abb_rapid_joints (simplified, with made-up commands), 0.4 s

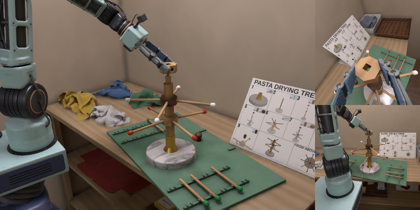R joints -38 4 -22 117 -58 54 102, 522 -51 395, 48 -58 -66, -77 -63 0, 58. Torso joints 396. Base. Camera -132 -966 700, 51 77 -38, 82 -57 -5
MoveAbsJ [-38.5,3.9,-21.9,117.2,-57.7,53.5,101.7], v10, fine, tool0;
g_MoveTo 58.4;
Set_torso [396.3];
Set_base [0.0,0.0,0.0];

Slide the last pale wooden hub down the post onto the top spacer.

MoveAbsJ [-38.0,5.5,-22.0,119.7,-59.3,50.1,105.1], v80, fine, tool0;
g_MoveTo 49.5;
